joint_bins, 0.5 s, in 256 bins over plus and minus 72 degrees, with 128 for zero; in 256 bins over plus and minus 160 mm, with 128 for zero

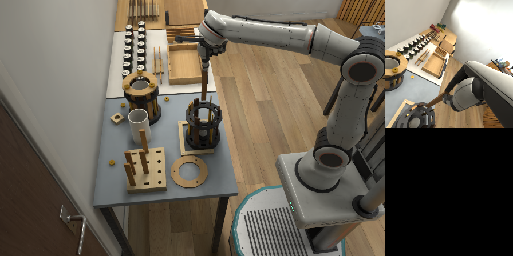R joints 31 2 95 -62 84 53, 457 -382 1204, 0 -4 -100, -15 -99 4, 0, tips 21 53 176, 23 78 178, 9 64 89, -14 61 79, -31 60 72. Torso joints 528. Base. Camera 618 544 1950, -8 -63 -77, -99 12 0

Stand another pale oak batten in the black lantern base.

128 128 130 128 126 130 0 128 128 128 128 128 128 128 128 128 128 128 128 128 128 128 128 128 128 128
